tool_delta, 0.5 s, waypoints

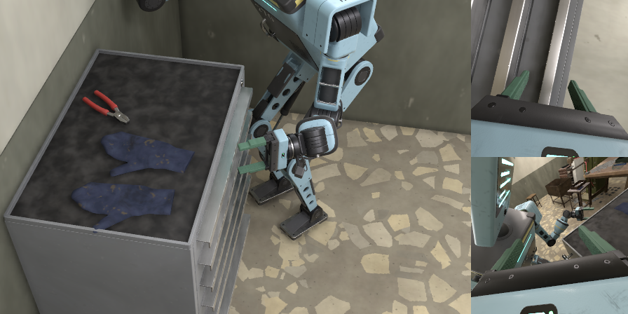R -182 989 1763, 80 29 -53, -59 18 -79, 110. L 11 1318 1300, -95 0 -32, 0 -100 -1, 78. Camera 1382, 0 71 70, 100 1 0

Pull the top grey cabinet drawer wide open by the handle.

R500500500 L501496530500500501422
